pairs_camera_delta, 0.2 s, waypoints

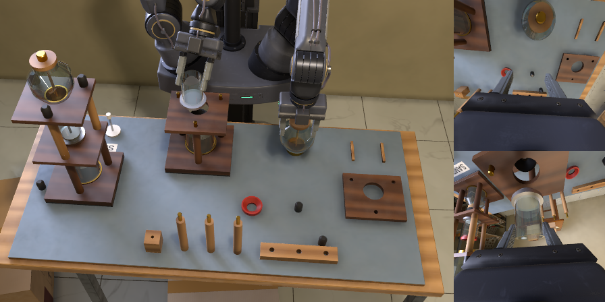R -90 -171 1335, -22 96 16, 95 25 -20, 56. L 181 -51 1341, 0 60 80, 100 6 -5, 67. Base. Camera 1280, 0 -60 -80

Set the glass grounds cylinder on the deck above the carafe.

R: position x=+9 y=-6 z=+24 rotation rx=+0.0 ry=-1.8 rz=-2.5 grip=-10 | L: position x=+0 y=+0 z=+0 rotation rx=-0.1 ry=+0.1 rz=-0.1 | base forward=+0 left=+0 turn_left=+0.0
